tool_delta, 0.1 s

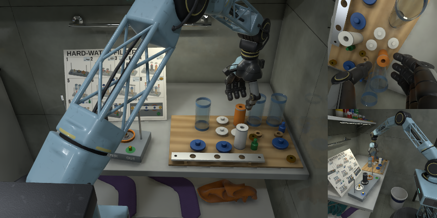R 282 645 962, 0 100 0, -36 0 93, 54, tips 0 -40 176, 30 37 178, 0 38 178, -30 37 178. Base. Camera 780, -2 58 82, 100 3 0

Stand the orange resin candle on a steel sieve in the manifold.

R500501506500500500501t500500500i500500500m500500500r500500500 B500500500
